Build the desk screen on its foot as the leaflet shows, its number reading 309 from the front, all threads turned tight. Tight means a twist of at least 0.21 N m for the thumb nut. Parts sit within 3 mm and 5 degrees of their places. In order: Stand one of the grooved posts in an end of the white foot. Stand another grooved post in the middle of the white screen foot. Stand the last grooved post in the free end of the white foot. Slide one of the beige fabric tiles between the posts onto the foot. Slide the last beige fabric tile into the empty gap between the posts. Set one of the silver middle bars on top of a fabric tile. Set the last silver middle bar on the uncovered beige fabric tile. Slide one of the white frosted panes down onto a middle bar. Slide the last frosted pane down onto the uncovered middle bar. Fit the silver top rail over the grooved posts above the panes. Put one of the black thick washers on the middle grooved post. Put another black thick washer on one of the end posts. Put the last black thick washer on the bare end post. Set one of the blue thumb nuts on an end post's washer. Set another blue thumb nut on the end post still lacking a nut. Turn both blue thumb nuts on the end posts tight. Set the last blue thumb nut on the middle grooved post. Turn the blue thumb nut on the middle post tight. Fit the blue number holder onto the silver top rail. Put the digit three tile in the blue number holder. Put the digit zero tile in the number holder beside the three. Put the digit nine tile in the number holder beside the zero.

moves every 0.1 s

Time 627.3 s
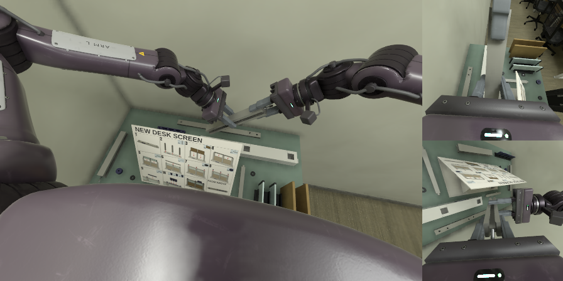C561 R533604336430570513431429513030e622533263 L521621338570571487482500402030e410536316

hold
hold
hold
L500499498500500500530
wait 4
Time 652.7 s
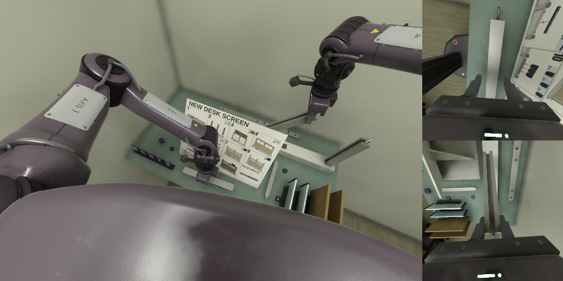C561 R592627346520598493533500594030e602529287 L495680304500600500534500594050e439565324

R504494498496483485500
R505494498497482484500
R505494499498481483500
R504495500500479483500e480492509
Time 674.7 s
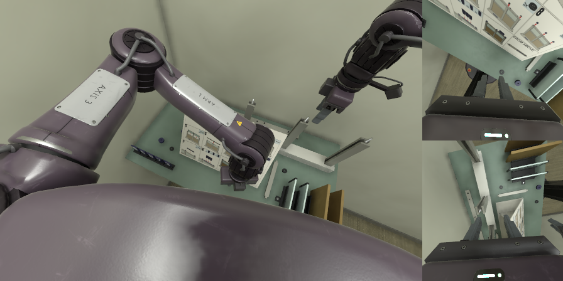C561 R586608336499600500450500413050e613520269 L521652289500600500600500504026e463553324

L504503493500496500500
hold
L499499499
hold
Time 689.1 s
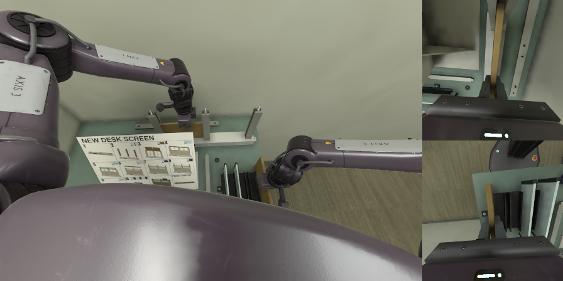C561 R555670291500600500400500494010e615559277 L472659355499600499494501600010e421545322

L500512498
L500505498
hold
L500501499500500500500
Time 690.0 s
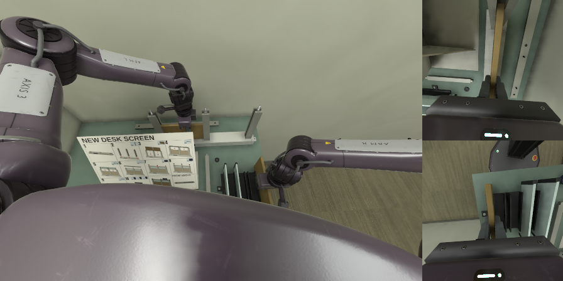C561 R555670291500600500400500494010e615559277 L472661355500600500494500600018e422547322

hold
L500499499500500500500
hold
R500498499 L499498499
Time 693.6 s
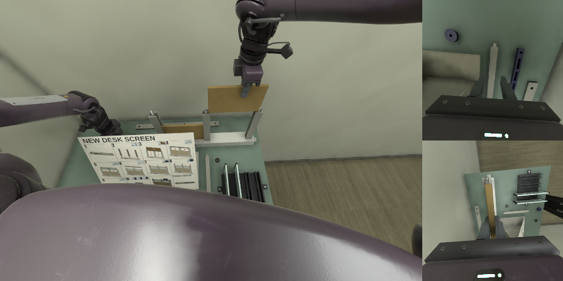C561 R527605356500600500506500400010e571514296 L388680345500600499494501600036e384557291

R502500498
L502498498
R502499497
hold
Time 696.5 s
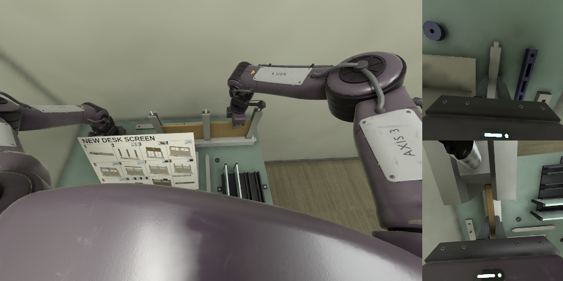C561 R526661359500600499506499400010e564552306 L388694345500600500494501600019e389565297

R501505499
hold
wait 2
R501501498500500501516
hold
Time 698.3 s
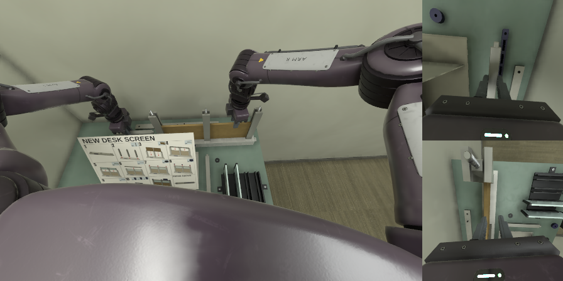C561 R524646352499600503524503403028e572539304 L400672357500600500494500600019e389556298

R480506456504469499500 L532453518
R478512454505466499500 L535453513e509483512
R476516453505466498500 L538453508e510483511
R475518454504466497500 L540453505e509484510
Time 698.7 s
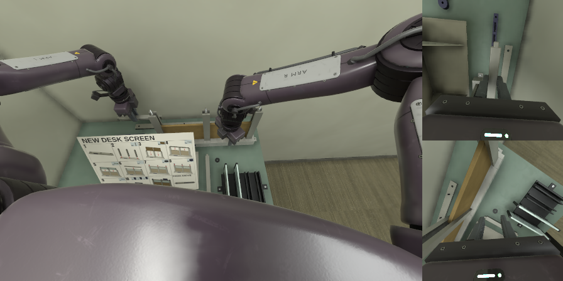C561 R514650332499600509567508426036e570536303 L414651364500600500494500600019e391549301

R475521457504467497500 L540454503500500500500e513483512
R476526459504468496500 L541454504
R478530461505470496500 L542455502e520476515
R480534464505471496500 L542458499e522470514
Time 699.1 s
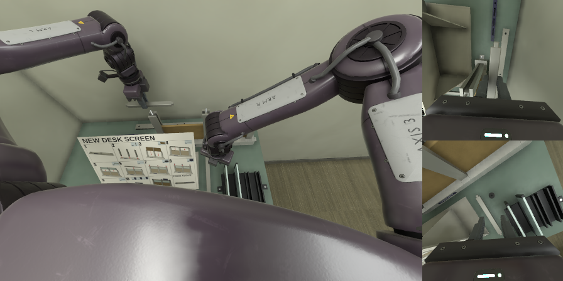C561 R504662315499599516594506468036e557540305 L432631367500600500494500600019e396540306

R483535469504473496500e474533501 L542463492e518476510
R486533474503478496500e486542500 L544472481e515480507
R490528480502484497500e491535498 L544483473e513485505
R495518487502490498500e491520498 L542492469500500500500e512488505
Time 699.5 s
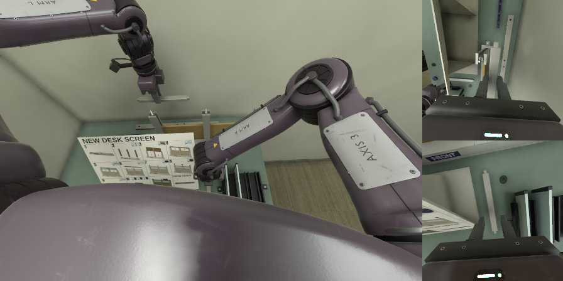C561 R497677303499598520600501501036e548555305 L451619360500600500494500600019e402530308

R497509493501494499500 L534503470e512492506
L525513477e511499507
L515518486
L506516494
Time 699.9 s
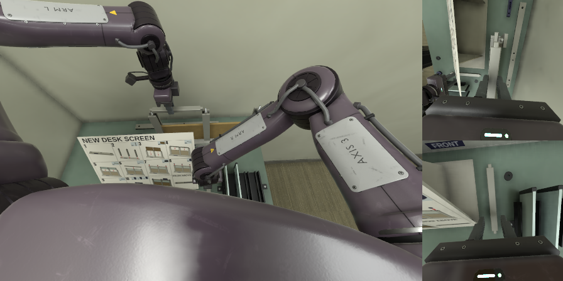C561 R496679302499598521600500507036e546557305 L462623351500600500494500600019e406529311

L502510498
R501500498
L501500498
hold
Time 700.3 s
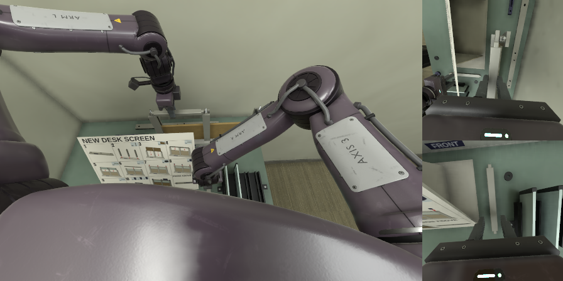C561 R496679302499598520600500507036e546557305 L462626351500600500494500600019e406530311

hold
hold
R501502500 L500499502
R501506500 L500499505
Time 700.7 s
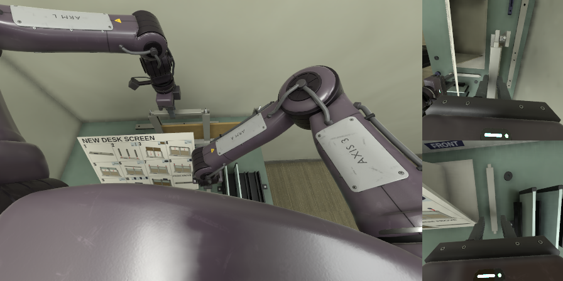C561 R496680302499598520600500507036e546557305 L462626351500600500494500600019e406531311

R501512499e493506498 L501501506
R501517499e488506497 L501504506
R501520499e489508497 L500507503
R501520499e489511496 L500508501500499500500
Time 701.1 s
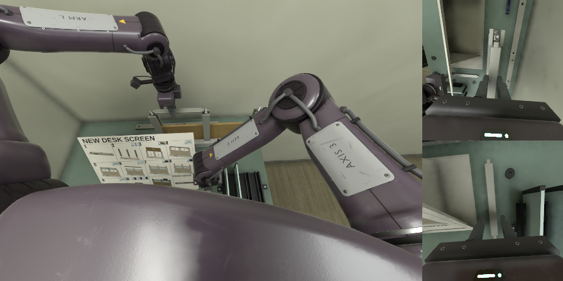C561 R496687302499598520600500507036e542561304 L462629354500600500494500600019e408532312

R501512499e495506498 L501510499
R501504499e498503499 L501511498
L501507498
hold
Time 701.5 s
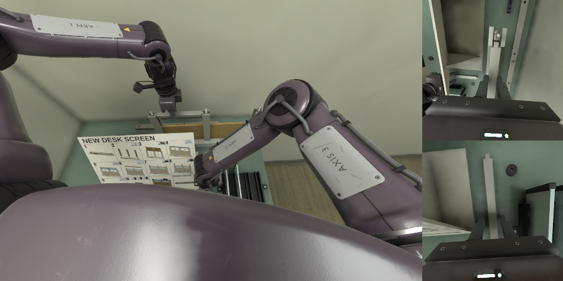C561 R497691302499598520600500507036e540563303 L462633354500600499493501600019e408533313

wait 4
R500499499
hold
hold
hold
R501499499501501500500 L501503498
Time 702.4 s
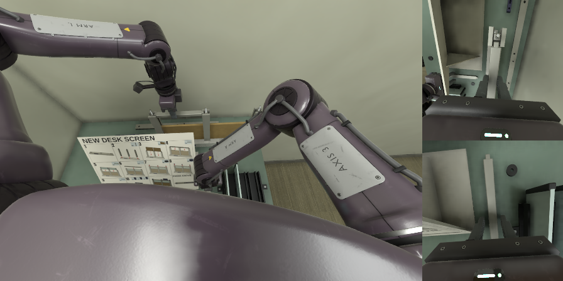C561 R496691302499598520600500507036e540563303 L462633354500600500493500600019e408533313

R501499500503501501500 L501509498
R500500501505500501500e501506499 L501517498
R501501502507500500500 L501523498
R501501502508500500500e501510498 L501526499
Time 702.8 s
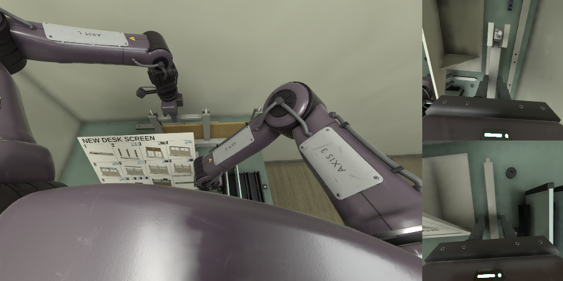C561 R496691303498596527600500506036e540564303 L462640354500600499493501600019e410537315

R501502501508500500500 L500526499
R501503501506500501500e502510498 L501522498
R500503500503500501464 L501516498501501500500
R501503500 L501509498
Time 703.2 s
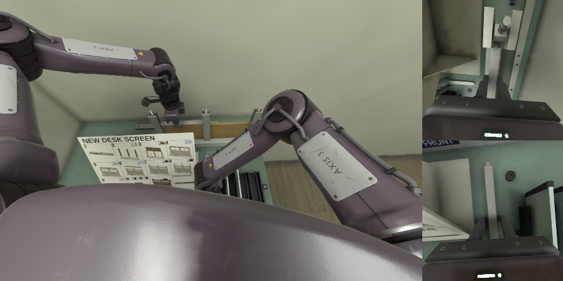C561 R497692304497594535600501506036e541568302 L462650354500600500494500600019e411542317

R501502499501500500500 L501503499
L500501498
hold
hold
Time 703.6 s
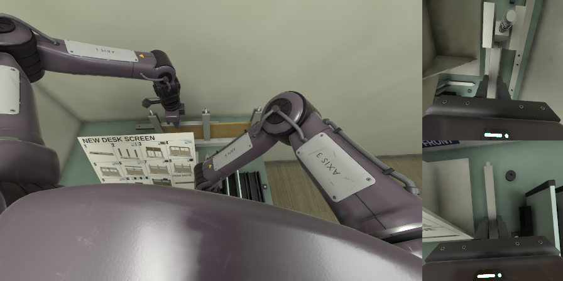C561 R496693305497593536600500506019e540569302 L462651355500600500494500600019e411542317

hold
hold
hold
L500501498500500500517
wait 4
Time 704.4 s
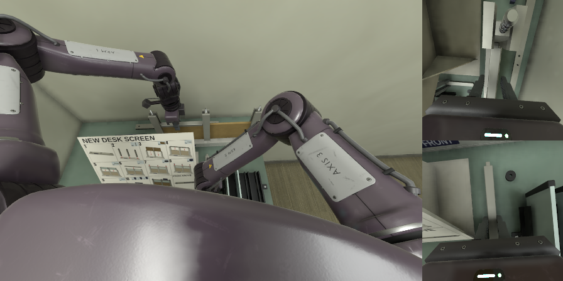C561 R497693304497593536600500506019e541569302 L462652354500600500494500600036e411542317

L501499499
R501497499500501500500e505501501
R501491499e508498502
R502480501499505502500
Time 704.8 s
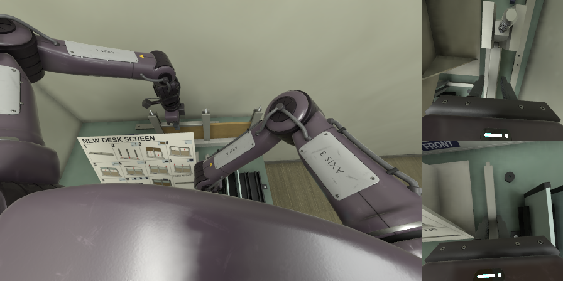C561 R497690304498593535600501504019e542569302 L462652354500600500494500600036e411543317

R504470504499511505500
R507462507498519509500
R509456510497526512500
R511454513496531514500
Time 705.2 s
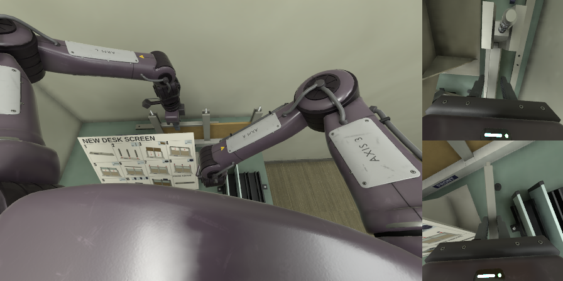C561 R500673309495594533595515472019e555559305 L462652354500600500494500600036e412543317

R512454514496534514500
R512454514495535514500
R512455513494535514500
R511455514494535514500
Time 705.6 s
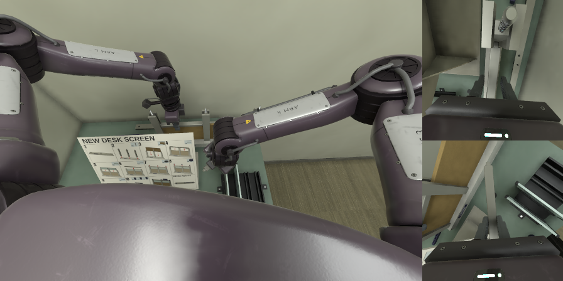C561 R504653315490595528562528426019e573551304 L462652354500600500494500600036e411543317

R511457514494535513500
R511462515493535512500
R510470515493535512500
R510478516493535512500
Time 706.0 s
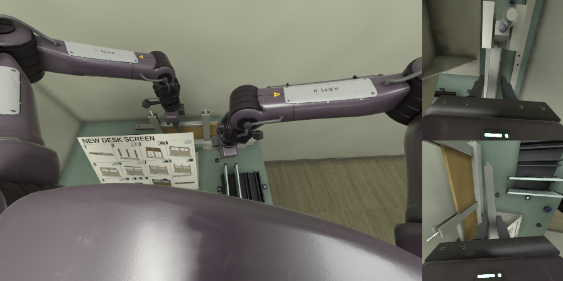C561 R509638322486596524510525404019e586547300 L462652354500600500494500600036e411543317

R509485516492535511500
R508489516491536511500
R508490516491536511500
R508491516491535510500
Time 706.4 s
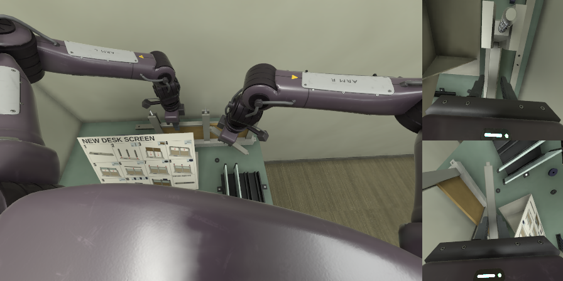C561 R512633330482596519454509411019e593549297 L462652354500600500494500600036e411543317

R508491516491535509500
R509490516491535509500
R508490516490535508500
R508490517489535508500
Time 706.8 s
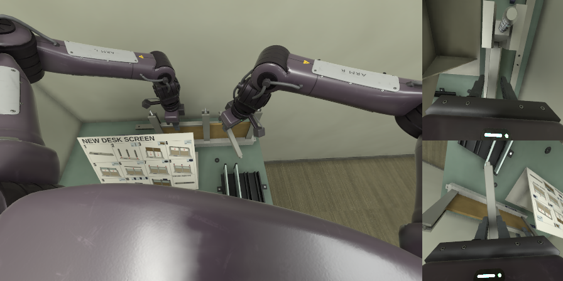C561 R515629338478597515415489448019e595552295 L462652354500600500494500600036e411543317

R508490517489535508500
R509491516489535508500e500499501 L500496499
R509492514488535507500e498488502 L500490498e502494500
R509492513488535506500e497490502 L501479497e503494500
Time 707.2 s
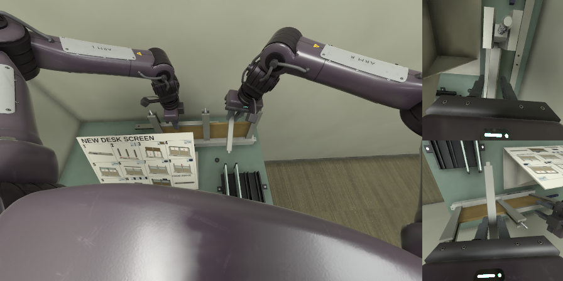C561 R519625345474596510404474502019e596550295 L462648354500600500494500600036e410541316

R508494511488535506500e497491502 L503467497e499484497
R509498508487535506500e499496501 L506461493500504500486
R510498507487535505500e499502501 L512458487500509500500e502488498
R511500506486535505500e498501501 L520461478500514500500e505483498
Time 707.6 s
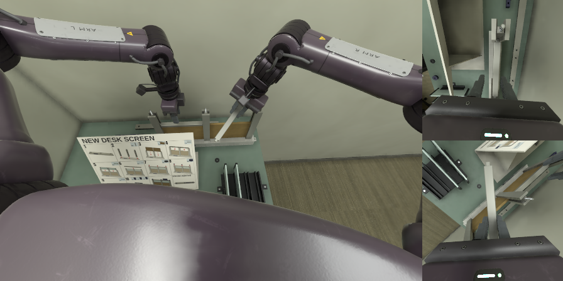C561 R522624350470595505422472556019e596549295 L466632350500600500503500600036e408534314

R511501506485535504500e498501501 L528465471500519500500e511477500
R511500505485535504500e497505502 L533472467500523500500e517481503
R510500505485535504500e498504503 L534480465499525501500
R509501505486533503500e497499503 L535490464499528500500
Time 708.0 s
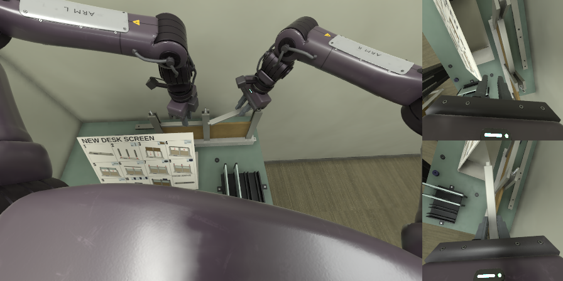C561 R527625353466594500464487592019e596550295 L480621337500600500538500592022e413525314

R508501505487528502500e494499503 L535502465500531500500
R506501503490522501500e495501503 L533514465500532500500
R504501501493514501500e496499503 L532523466499533500500
R502499500496508501500e497496503 L531529467499531499500
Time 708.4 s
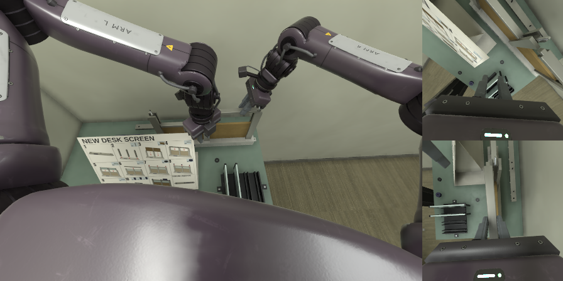C561 R529626355464593497492500600019e595550295 L495629322499600500578501563022e427525319

L529534469500527499500
L527538472500523500500
L524541474500520500500
L523543475500518499500
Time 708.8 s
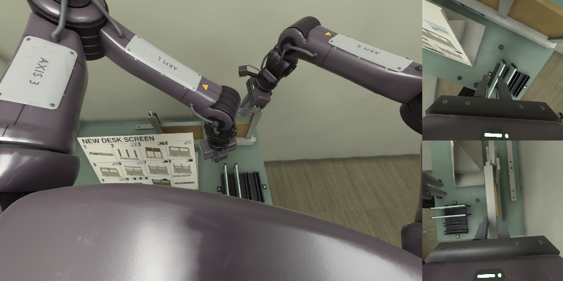C561 R529626355464593497494500600019e595549296 L506647310499600500595501533022e445535324

L523544475500517499500
L521542477501515499500e539528498
L518537480501513500500
L513529485500510500500
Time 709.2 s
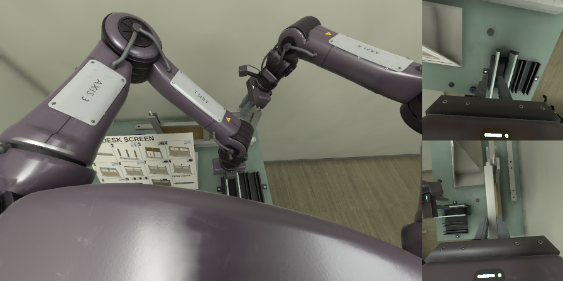C561 R529626355464593497494500600019e595549295 L515664301499600500599501511022e462547324

L508518490500507499500
L503510495
hold
L498500499500500500500
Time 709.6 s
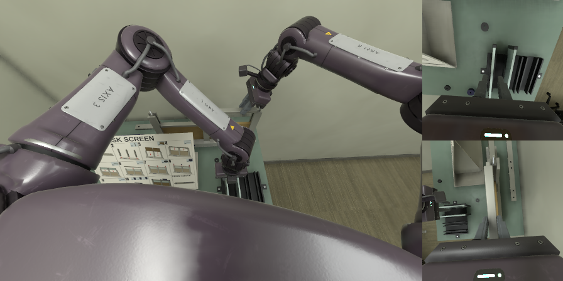C561 R529626355464593497494500600019e595549296 L517669300500600500600500507022e466551323

hold
hold
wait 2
R497499498 L498499499
hold
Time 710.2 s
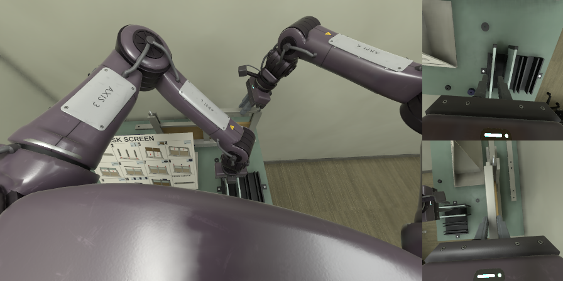C561 R528626355464593497494500600019e594549296 L517668300500600500600500506022e465551323

L498500500
hold
hold
R499499502 L499502498
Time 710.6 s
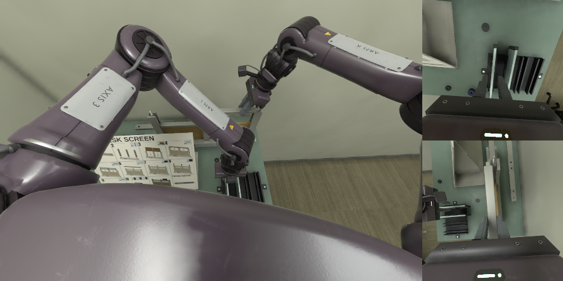C561 R528626355464593497494500600019e594549296 L517669300500600500600500507022e465551323

R498499505 L499506498
R498502507 L499512499e498514500
R498505507501501499500 L499518499e495522500
R498507504 L499521499e496522499
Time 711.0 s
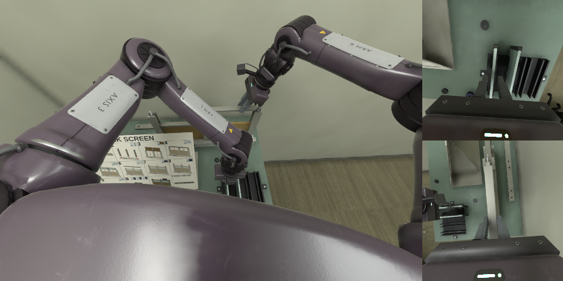C561 R528627359464593498495500600019e592549297 L517675300500600500600500507022e465557323

R498508501500500500500 L499521499e496522498
R499510498 L500517498e496519498
R499513498 L500512498500500499478e496515498
R500520498 L499507499e497508499
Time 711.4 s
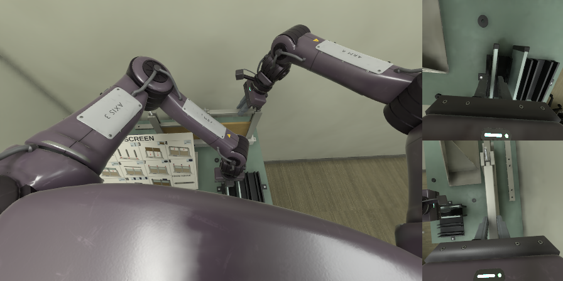C561 R528633359464593498494500600019e590552298 L517682299500600500600500506022e463565322

R499526498 L499503500e500504499
R499529499 L499501500e499502500
R499529499
R499525499
